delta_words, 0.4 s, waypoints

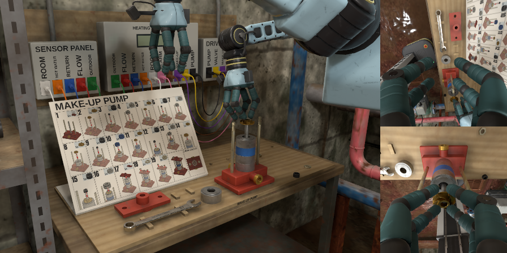R 153 243 948, 14 97 -20, 82 0 57, 9, tips 18 -14 130, 19 12 130, -19 12 130, -19 -12 130. L -47 82 761, 0 100 0, -46 0 89, 29, tips 19 23 131, 19 -23 131, -19 -23 131, -19 23 131. Base. Camera 464, 0 28 96, 100 0 0

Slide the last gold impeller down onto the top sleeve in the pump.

R right 1 down 11 tipnear 4 tipright 3 open 5t500498501i500503501m500503501r500497501 L right 0 open 1i500499500m500500499r500500500 B500500500
